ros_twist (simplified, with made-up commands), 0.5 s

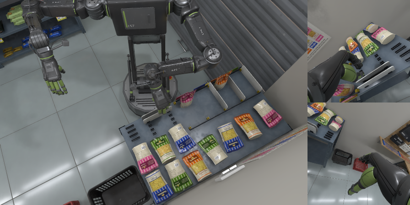R 402 -380 244, -1 1 -100, 98 19 -1, 96, tips 15 -12 123, 21 106 124, 4 106 125, -13 107 122, -28 104 102. L 513 90 126, 2 2 -100, -91 -40 -3, 13, tips 16 -33 125, 24 -61 125, 7 -61 125, -10 -40 66, -21 -39 60. Base. Camera 915 100 1170, -39 -4 -92, 1 100 -4

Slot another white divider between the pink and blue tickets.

right_twist: {linear: {x: 0.000, y: 0.000, z: 0.000}, angular: {x: 0.00, y: 0.00, z: 0.00}}
right_gripper: {position: 0.096}
right_thumb: {thumb_x: 0.000, thumb_y: 0.000, thumb_z: 0.000}
right_index: {index_x: 0.000, index_y: 0.000, index_z: 0.000}
right_middle: {middle_x: 0.000, middle_y: 0.000, middle_z: 0.000}
right_ring: {ring_x: 0.000, ring_y: 0.000, ring_z: 0.000}
right_little: {little_x: 0.000, little_y: 0.000, little_z: 0.000}
left_twist: {linear: {x: 0.005, y: -0.018, z: -0.123}, angular: {x: -0.01, y: -0.01, z: 0.07}}
left_gripper: {position: 0.013}
left_thumb: {thumb_x: 0.000, thumb_y: 0.000, thumb_z: 0.000}
left_index: {index_x: 0.000, index_y: 0.000, index_z: 0.000}
left_middle: {middle_x: 0.000, middle_y: 0.000, middle_z: 0.000}
left_ring: {ring_x: 0.000, ring_y: 0.000, ring_z: 0.000}
left_little: {little_x: 0.000, little_y: 0.000, little_z: 0.000}
cmd_vel: {linear: {x: 0.000, y: 0.000}, angular: {z: 0.000}}
